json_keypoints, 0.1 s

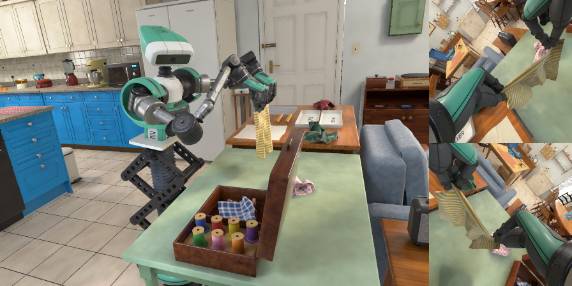R 517 -51 283, 0 -1 -100, 96 28 0, 0, tips 15 40 126, 25 47 125, 6 48 126, -10 43 56, -22 42 51. L 518 120 280, 0 0 -100, -96 27 0, 0, tips 14 -40 125, 21 -50 126, 4 -49 126, -13 -47 121, -27 -49 109. Base. Camera 812 -1269 564, -37 87 -32, 93 36 -9
{"right": {"points": [516.8, -50.1, 402.6, 507.7, -53.6, 282.5, 526.9, -48.1, 282.6], "thumb": [14.7, 40.0, 126.1], "index": [24.5, 46.8, 124.6], "middle": [6.1, 48.4, 126.4], "ring": [-10.0, 43.1, 55.8], "little": [-21.8, 41.7, 51.1]}, "left": {"points": [517.5, 119.1, 400.2, 507.9, 122.3, 280.2, 527.2, 116.8, 280.2], "thumb": [14.2, -40.4, 124.9], "index": [21.5, -50.5, 125.5], "middle": [4.2, -48.8, 125.9], "ring": [-12.9, -46.7, 121.4], "little": [-27.3, -48.9, 108.7]}, "base": [0.0, 0.0, 0.000]}

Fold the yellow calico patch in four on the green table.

{"right": {"points": [520.0, -50.1, 402.4, 510.9, -53.6, 282.3, 530.1, -48.1, 282.4], "thumb": [16.5, 57.2, 120.6], "index": [22.4, 42.3, 123.1], "middle": [5.3, 41.6, 123.3], "ring": [-10.1, 43.4, 55.6], "little": [-21.1, 40.8, 51.9]}, "left": {"points": [520.8, 119.1, 400.0, 511.6, 122.5, 280.0, 531.0, 116.8, 280.1], "thumb": [15.8, -53.4, 120.7], "index": [20.2, -41.0, 121.6], "middle": [4.0, -45.2, 124.2], "little": [-27.4, -48.9, 108.7]}, "base": [0.0, -0.1, 0.000]}
